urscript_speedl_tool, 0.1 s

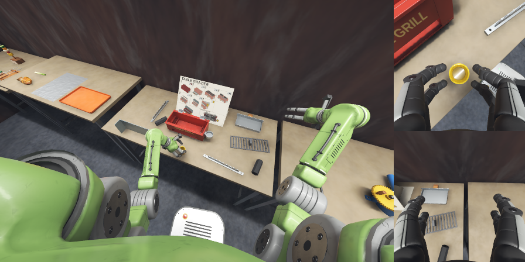R 544 502 450, 23 72 65, 95 0 -33, 126, tips 18 -74 147, 18 74 147, -18 74 147, -18 -74 147. L -107 778 410, 44 88 18, 40 -1 -91, 49, tips 18 32 147, 18 -33 146, -18 -33 146, -18 32 146. Base. Camera 819, 0 81 58, 100 0 0

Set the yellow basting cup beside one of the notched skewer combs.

speedl(in_tool([0.000, 0.000, 0.000, 0.00, 0.00, 0.00]), a=5) # right
rq_move(0) # right
set_thumb([0.000, 0.000, 0.000]) # right
set_index([0.000, 0.000, 0.000]) # right
set_middle([0.000, 0.000, 0.000]) # right
set_ring([0.000, 0.000, 0.000]) # right
speedl(in_tool([-0.009, 0.000, 0.050, 0.00, 0.00, 0.00]), a=5) # left
rq_move(171) # left
set_thumb([0.000, -0.039, 0.000]) # left
set_index([0.000, 0.042, 0.000]) # left
set_middle([0.000, 0.042, 0.000]) # left
set_ring([0.000, -0.042, 0.000]) # left
set_base([0.000, 0.000, 0.00])
